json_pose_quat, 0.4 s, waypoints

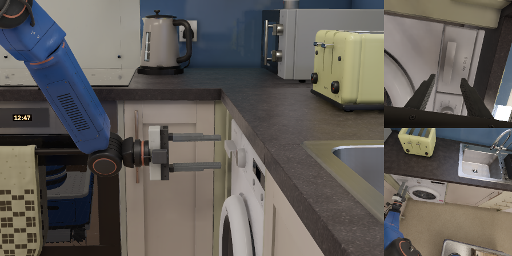R 914 -667 660, 8 -100 2, 0 1 100, 59. Camera -372 -662 997, 98 4 -21, 4 -100 0
{"arm": {"position": [0.914, -0.667, 0.660], "rotation": [0.712, 0.701, 0.029, 0.031], "gripper": 0.059}}

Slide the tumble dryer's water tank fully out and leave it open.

{"arm": {"position": [0.918, -0.697, 0.659], "rotation": [0.711, 0.702, 0.030, 0.031], "gripper": 0.019}}
